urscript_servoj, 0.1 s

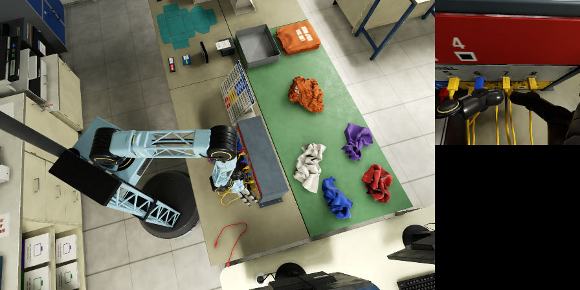R joints 64 76 -7 114 -20 -55 94, 335 -582 115, 45 -53 -72, -76 -65 0, 10, tips 0 -19 158, 30 125 157, 0 14 160, -30 126 155. Torso joints 853. Camera -26 -639 1659, 30 22 -93, 48 -88 -5
servoj([1.1168, 1.3240, -0.1181, 1.9904, -0.3406, -0.9673, 1.6392])
rq_move(239)
set_thumb([0.000, -0.019, 0.158])
set_index([0.030, 0.125, 0.157])
set_middle([0.000, 0.014, 0.160])
set_ring([-0.030, 0.126, 0.155])
set_torso([0.853])

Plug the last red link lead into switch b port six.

servoj([1.1228, 1.3066, -0.1398, 2.0770, -0.3182, -1.0386, 1.6253])
rq_move(221)
set_thumb([0.000, -0.023, 0.158])
set_middle([0.000, 0.021, 0.160])
set_ring([-0.030, 0.125, 0.156])
